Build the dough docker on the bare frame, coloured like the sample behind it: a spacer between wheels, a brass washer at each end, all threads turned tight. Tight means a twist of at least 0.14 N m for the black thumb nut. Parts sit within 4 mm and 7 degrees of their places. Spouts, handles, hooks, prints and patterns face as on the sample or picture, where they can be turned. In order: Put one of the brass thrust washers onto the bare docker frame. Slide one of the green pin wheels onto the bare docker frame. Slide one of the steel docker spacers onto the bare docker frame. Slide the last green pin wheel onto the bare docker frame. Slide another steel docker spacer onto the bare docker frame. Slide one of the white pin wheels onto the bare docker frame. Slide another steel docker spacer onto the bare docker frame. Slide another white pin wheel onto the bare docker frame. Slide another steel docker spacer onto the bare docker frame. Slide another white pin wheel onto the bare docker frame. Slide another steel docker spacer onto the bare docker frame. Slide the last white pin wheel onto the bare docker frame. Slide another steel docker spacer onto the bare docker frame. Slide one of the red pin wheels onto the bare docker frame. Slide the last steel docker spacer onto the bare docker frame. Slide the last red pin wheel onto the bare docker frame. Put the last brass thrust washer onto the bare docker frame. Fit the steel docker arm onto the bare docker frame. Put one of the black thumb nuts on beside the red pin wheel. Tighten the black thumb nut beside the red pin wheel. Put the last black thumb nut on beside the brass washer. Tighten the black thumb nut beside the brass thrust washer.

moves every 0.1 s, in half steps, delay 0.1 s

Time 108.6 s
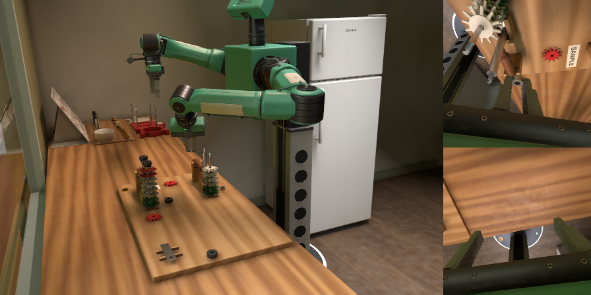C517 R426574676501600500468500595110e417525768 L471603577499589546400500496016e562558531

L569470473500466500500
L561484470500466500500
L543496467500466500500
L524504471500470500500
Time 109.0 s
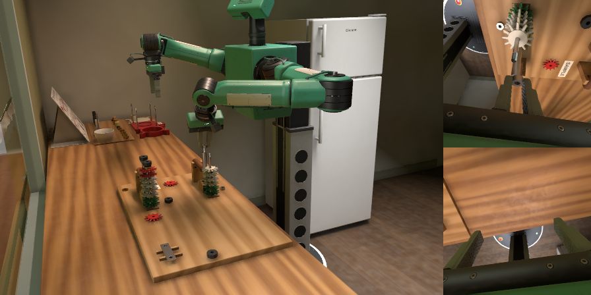C517 R426574676501600500468500595110e417525768 L482600570487589544404500472016e581551535

L513504477498478499500
L506502490498488499500
hold
hold
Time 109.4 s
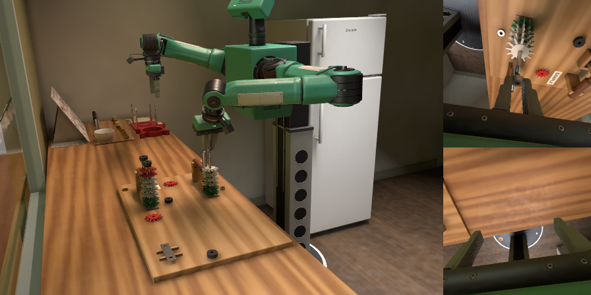C517 R426574676501600500468500595110e417525768 L484601566483589542408500462016e586549536

hold
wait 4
L503504503
L504512501
L504520501
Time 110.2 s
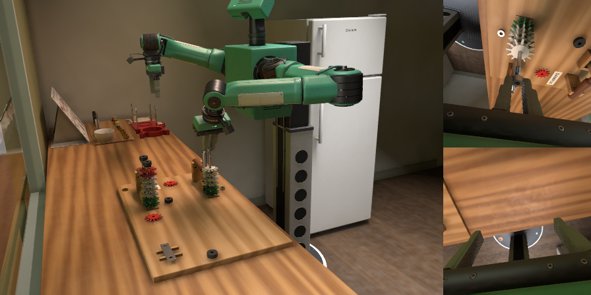C517 R426574676501600500468500595110e417525768 L484602566483589542408500462016e586549536

L503526503
L501544503
L501558503
L501552503
